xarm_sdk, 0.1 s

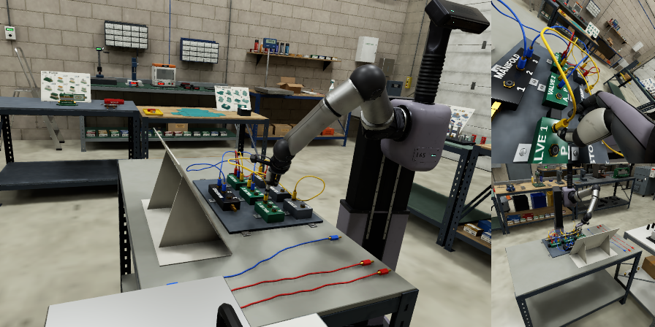R 44 -500 90, -5 -17 -98, -97 26 0, 13, tips 13 21 105, 13 58 106, 5 37 61, -8 34 55. Base. Camera 1104 -745 503, -95 15 -29, 13 99 8
arm.set_servo_cartesian([44.4, -499.8, 90.4, 179.9, -10.0, -105.0])
arm.set_gripper_position(142)
arm.move_thumb(12.5, 21.4, 104.6)
arm.move_index(12.9, 57.5, 105.8)
arm.move_middle(5.4, 37.4, 60.9)
arm.move_ring(-8.1, 33.6, 55.2)
base.move(0.0, 0.0, 0.0)

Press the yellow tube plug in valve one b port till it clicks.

arm.set_servo_cartesian([44.3, -499.4, 91.6, 179.9, -10.0, -105.0])
arm.set_gripper_position(50)
arm.move_thumb(12.5, 26.4, 104.6)
arm.move_index(12.9, 50.5, 105.8)
arm.move_middle(5.4, 36.4, 62.7)
arm.move_ring(-8.1, 33.6, 55.3)
base.move(-0.1, 0.0, 0.0)
